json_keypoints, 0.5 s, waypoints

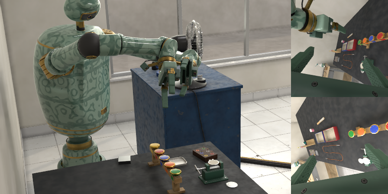R 589 -338 312, 22 -65 -73, -44 60 -67, 110. L 579 -118 311, 10 -98 -17, -12 16 -98, 110. Camera 1092 -1822 832, -35 88 -31, 93 35 -6
{"right": {"points": [562.6, -259.8, 399.3, 617.1, -377.1, 355.7, 560.5, -298.9, 268.6]}, "left": {"points": [566.2, -0.6, 331.1, 571.0, -108.2, 247.2, 586.0, -128.3, 374.8]}}

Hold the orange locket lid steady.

{"right": {"points": [566.6, -259.0, 273.1, 620.8, -376.4, 229.4, 563.5, -298.5, 142.5]}, "left": {"points": [568.6, -0.3, 204.5, 572.7, -108.2, 121.0, 588.8, -127.9, 248.5]}}
